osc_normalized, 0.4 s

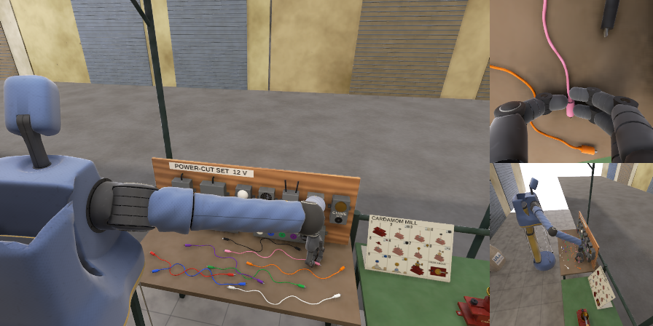R 600 -866 4, -7 -12 -99, 85 -52 0, 4, tips 0 -17 158, 15 6 159, -15 14 160. Base. Camera -593 -644 1197, 88 11 -46, 11 -99 -1

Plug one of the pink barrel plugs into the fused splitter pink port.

[-0.003, 0.007, 0.153, -0.009, 0.019, 0.042, 1.00, 0.000, 0.009, -0.001, 0.000, -0.007, 0.000, 0.000, 0.000, 0.000, 0.000, 0.000, 0.000]
